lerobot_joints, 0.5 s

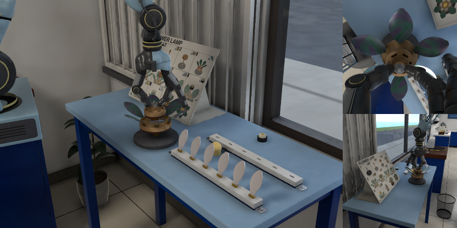R joints -15 19 -17 128 10 34 7, 547 0 147, -1 0 -100, 96 -29 -1, 19, tips 0 -23 175, 30 98 175, 0 19 177, -30 97 175. Torso joints 504. Base. Camera 133 -1178 640, 34 85 -40, 92 -38 -3
{"j1.pos": -14.7, "j2.pos": 19.2, "j3.pos": -16.9, "j4.pos": 128.1, "j5.pos": 10.1, "j6.pos": 34.2, "j7.pos": 7.1, "grip.pos": 12, "thumb_x.pos": 0.0, "thumb_y.pos": -22.8, "thumb_z.pos": 175.2, "index_x.pos": 30.3, "index_y.pos": 97.7, "index_z.pos": 175.5, "middle_x.pos": 0.0, "middle_y.pos": 19.1, "middle_z.pos": 177.4, "ring_x.pos": -30.3, "ring_y.pos": 96.5, "ring_z.pos": 175.4, "t1.pos": 504.4, "forward.pos": 0.0, "left.pos": 0.0, "turn_left.pos": 0.0}

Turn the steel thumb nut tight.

{"j1.pos": -23.2, "j2.pos": 20.3, "j3.pos": -26.6, "j4.pos": 128.0, "j5.pos": 15.4, "j6.pos": 35.1, "j7.pos": 38.2, "grip.pos": 2, "thumb_x.pos": 0.0, "thumb_y.pos": -1.3, "thumb_z.pos": 166.4, "index_x.pos": 30.3, "index_y.pos": 96.6, "index_z.pos": 176.0, "middle_x.pos": 0.0, "middle_y.pos": -11.8, "middle_z.pos": 162.6, "ring_x.pos": -30.3, "ring_y.pos": 94.5, "ring_z.pos": 176.4, "t1.pos": 504.1, "forward.pos": 0.1, "left.pos": 0.0, "turn_left.pos": 0.0}
